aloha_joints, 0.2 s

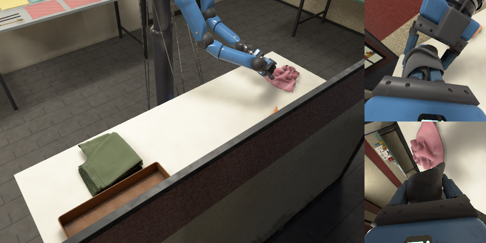R joints 1 22 61 -123 71 19, 617 -51 163, 27 79 -56, -43 -42 -80, 78. L joints -28 6 71 -111 0 -110, 603 -58 175, 86 -45 -23, -48 -60 -64, 17. Torso joints 826. Base. Camera 699 -1733 1246, -26 67 -69, 93 36 0
[-0.482, 0.096, 1.247, -1.939, -0.002, -1.913, 0.18, 0.022, 0.376, 1.062, -2.154, 1.245, 0.338, 0.83, 0.826, 0.000, 0.000, 0.000]

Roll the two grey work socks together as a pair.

[-0.482, 0.097, 1.246, -1.938, -0.001, -1.915, 0.18, 0.026, 0.398, 1.023, -2.149, 1.239, 0.320, 0.83, 0.827, 0.000, 0.000, 0.000]
